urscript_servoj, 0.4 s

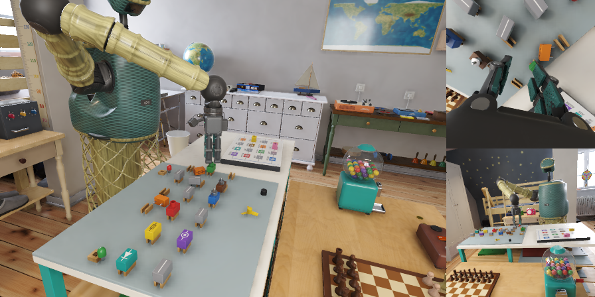R joints 121 31 51 103 -68 -64 10, 744 -113 102, 1 1 -100, -74 67 -1, 44. Torso joints 524. Base. Camera 1306 -755 441, -59 73 -34, 77 64 5
servoj([2.1048, 0.5477, 0.8912, 1.8002, -1.1877, -1.1203, 0.1770])
rq_move(155)
set_torso([0.524])
set_base([0.000, 0.000, 0.0000])

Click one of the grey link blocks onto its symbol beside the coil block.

servoj([2.1434, 0.6463, 0.8175, 1.8254, -1.2022, -1.1143, 0.3166])
set_torso([0.525])
set_base([0.000, 0.000, 0.0004])
